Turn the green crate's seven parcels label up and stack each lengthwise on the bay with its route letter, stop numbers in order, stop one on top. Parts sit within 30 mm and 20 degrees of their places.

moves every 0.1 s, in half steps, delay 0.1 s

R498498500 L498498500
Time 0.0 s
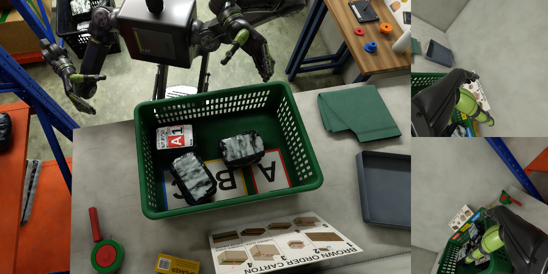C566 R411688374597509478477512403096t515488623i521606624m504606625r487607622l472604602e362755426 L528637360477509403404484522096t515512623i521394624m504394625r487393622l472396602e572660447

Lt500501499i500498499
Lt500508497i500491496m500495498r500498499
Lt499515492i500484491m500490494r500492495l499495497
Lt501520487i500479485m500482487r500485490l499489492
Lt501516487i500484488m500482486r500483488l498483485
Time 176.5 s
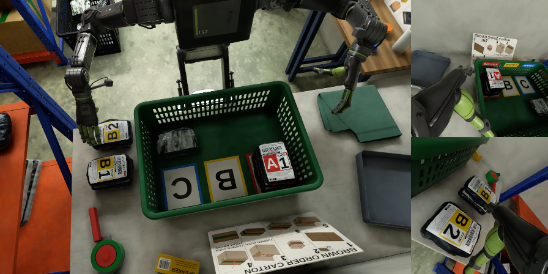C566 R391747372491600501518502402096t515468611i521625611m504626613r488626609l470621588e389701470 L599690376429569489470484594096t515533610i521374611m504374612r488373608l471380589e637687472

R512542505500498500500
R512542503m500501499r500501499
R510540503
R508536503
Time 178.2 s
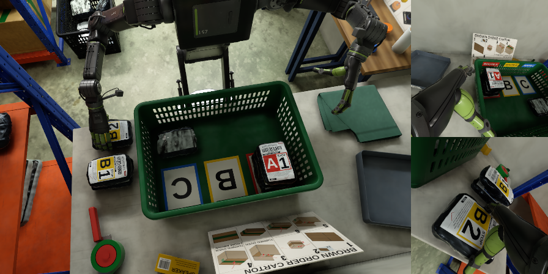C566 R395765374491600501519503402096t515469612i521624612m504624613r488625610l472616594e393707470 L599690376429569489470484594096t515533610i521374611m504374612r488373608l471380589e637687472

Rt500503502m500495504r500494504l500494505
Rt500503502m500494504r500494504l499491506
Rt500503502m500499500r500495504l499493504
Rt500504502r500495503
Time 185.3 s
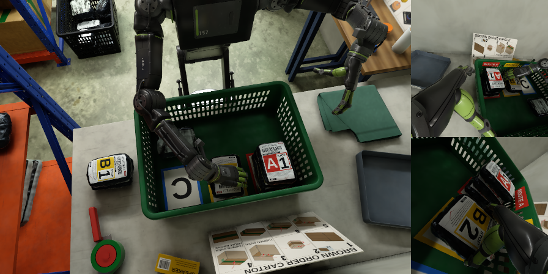C566 R521752318499600490598503518096t516483619i521620614m504617619r488615617l472612597e452701373 L599690375429569489470484594096t515533610i521374611m504374612r488373608l471380589e637687472

Rt499527505i500491504m500490502r500491503
hold
hold
R502506504500496500500
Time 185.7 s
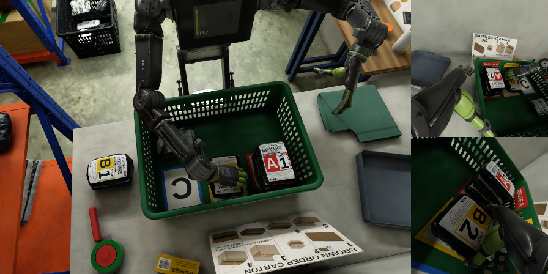C566 R521752318499600490598503518096t516483619i521620614m504617618r487615617l472612597e451701373 L599690375429569489470484594096t515533610i521374611m504374612r488373608l471380589e637687472

R504518504500490500500
R504522504500490500500
R502522502500492498500
R500520502t498527505i500492503r501490504
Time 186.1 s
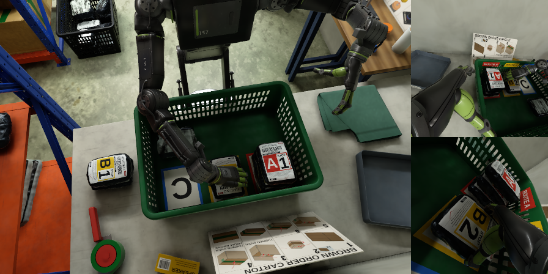C566 R523756318499600490597503524096t516483619i521620614m503617618r487615617l472612597e454701373 L600690375429569489470484594096t515533610i521374611m504374612r488373608l471380589e637687472

R498516502500498500500
R500512502
R500510502m501491502r501493502
R498504502
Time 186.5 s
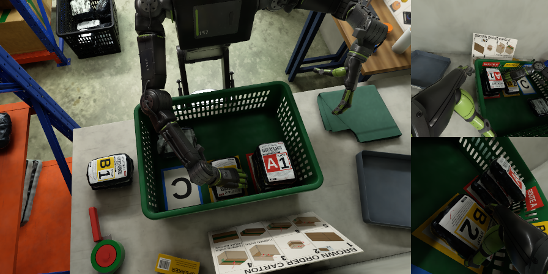C566 R523760318500600490597503526096t516483619i521620614m504617618r487615617l472612597e457702374 L599690375429569489470484594096t515533610i521374611m504374612r488373608l471380589e637687472

R496502502
Ri500492504r500490503
hold
R496504502t498520505i500494503m500493502r500492503
Rt499507502i500498501m500498501r500498501
Rt499499500i500501499m500501499r500501499l500501499
Rt501497498i500503497m500503497r500503498l500503497
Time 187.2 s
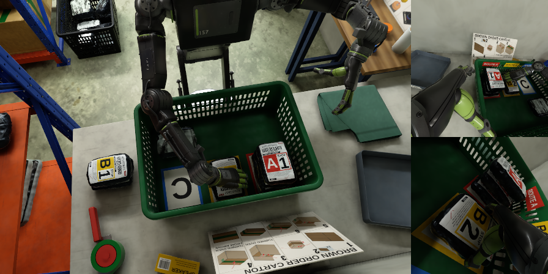C566 R523761318500600490597503526096t515482619i521620614m504618618r487616617l472612597e458702374 L599690375429569489470484594096t515533610i521374611m504374612r488373608l471380589e637687472

R496502502t501496498i500504496m500505496r500504497l500505495
Rt500486490i500507495m500511491r501513489l498512488
Rt497486490m500509493r501511491l498510489
Rt499492493i500504498m500505496r500508493l498507493
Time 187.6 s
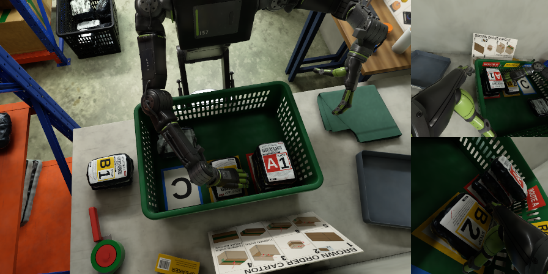C566 R523761318500600490597503526096t516470613i521627609m504627611r488626609l471620590e458702374 L599690375429569489470484594096t515533610i521374611m504374612r488373608l471380589e637687472

Rt500497496i500501500r500502498l499503497
hold
hold
hold
hold
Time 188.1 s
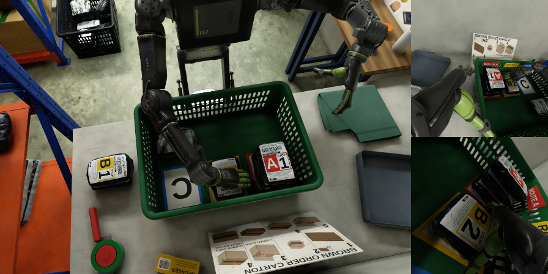C566 R523761318499600490597503526096t515465607i521629608m504629609r488630605l470623585e458703374 L599690375429569489470484594096t515533610i521374611m504374612r488373608l471380589e637687472

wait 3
R498492502
R500466502
R496434500e479478488
R481414494494504495500e453478490
R465408485487510487500e432488498
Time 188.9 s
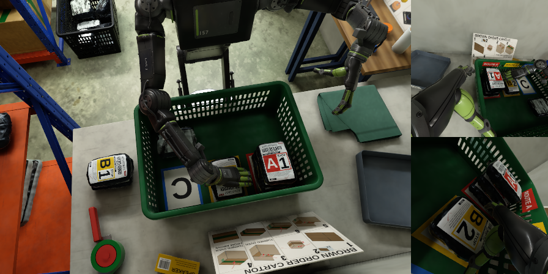C566 R523754318499600490597503526096t515465607i521629608m504629609r488630605l470623585e455700373 L600690375429569489470484594096t515533610i521374611m504374612r488373608l471380589e637687472

R450410480482516481500
R444420481480520480500
R440428483480522482500
R439436487480524482500
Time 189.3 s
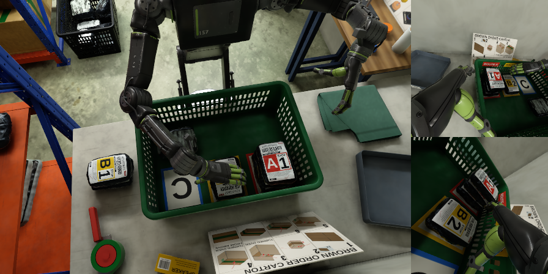C566 R514736313509597477599494515096t515465607i521629608m504629609r488630605l470623585e438700374 L599690375429569489470484594096t515533610i521374611m504374612r488373608l471380589e637687472

R439446491480524482500
R437452495481526484500
R436458499483526485500
R432462502483528485500
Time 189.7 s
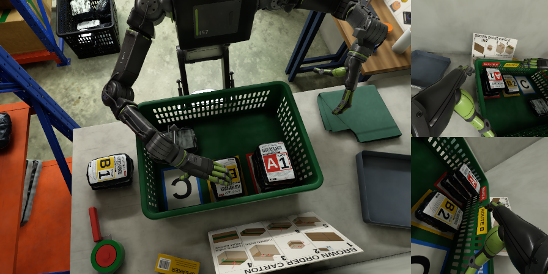C566 R501723310516591461598482498096t515465607i521629608m504629609r488630605l470623585e421701381 L599690375429569489470484594096t515533610i521374611m504374612r488373608l471380589e637687472

R430466502485530485500
R428468502487530487500
R424470504489532487500
R420472507491534489500
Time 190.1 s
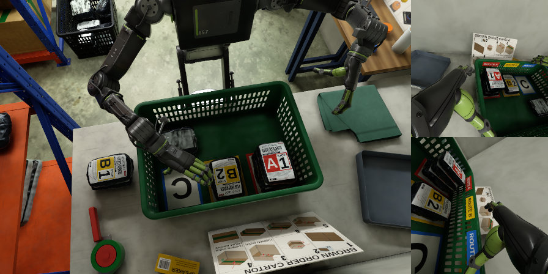C566 R486715309515584448593470479096t515465607i521629608m504629609r488630605l470623585e407702391 L599690375429569489470484594096t515533610i521374611m504374612r488373608l471380589e637687472

R416476507493534491500
R412478509497534492500
R408484510501534492500
R408490510505534494500
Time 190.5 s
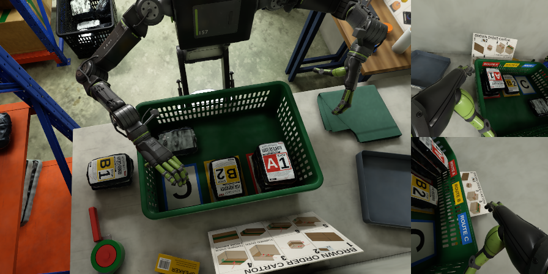C566 R468710310507580441582461458096t515465607i521629608m504629609r488630605l470623585e396700403 L599690375429569489470484594096t515533610i521374611m504374612r488373608l471380589e637687472

R409498512510534495500
R409506514512534495500
R411512515516532495500
R411516515518532497500
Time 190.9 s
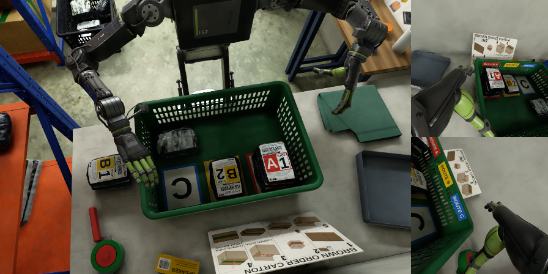C566 R447710313497584445566461436096t515465607i521629608m504629609r488630605l470623585e387695413 L599690375429569489470484594096t515533610i521374611m504374612r488373608l471380589e637687472

R413522517520530496500
R413526517522528496500
R415528519524528496500
R419532521526526496500
